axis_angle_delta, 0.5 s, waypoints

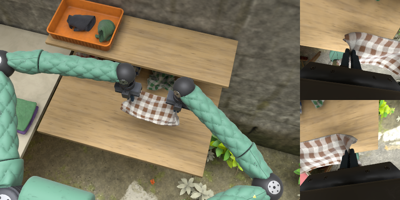R 676 -248 304, 1 7 -100, 1 -100 -7, 4. L 672 -32 304, 1 -7 -100, 1 -100 7, 7. Base. Camera -19 -317 1705, 45 12 -89, 28 -96 1

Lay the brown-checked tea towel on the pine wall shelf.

right position: 6.8 -6.3 12.6; rotation: 0.00 -1.00 0.01 3.3; gripper: 0.0
left position: 6.8 -6.2 12.6; rotation: 0.05 -1.00 0.01 3.0; gripper: 0.5
base: 0.0 0.0 0.0
